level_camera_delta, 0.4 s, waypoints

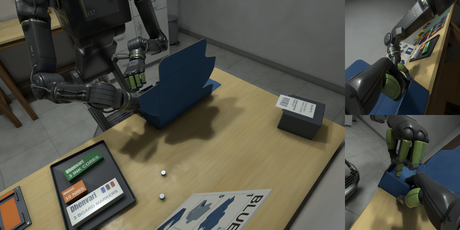R -128 515 541, 10 99 10, 71 -15 69, 8, tips 16 39 123, 22 62 124, 5 62 124, -12 62 121, -28 63 109. L -157 461 586, 18 80 -57, 15 55 82, 0, tips 22 -43 81, 18 -46 124, 6 -44 74, -10 -41 66, -23 -39 60. Base. Camera 1327, -3 70 72, 100 5 0

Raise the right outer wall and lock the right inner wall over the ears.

R501504501501500500492t505536480i498478490m500492497r500495498l500499500 L500524502506500501500t500500500i504517491m500500500r500501501l500500501 B500500500
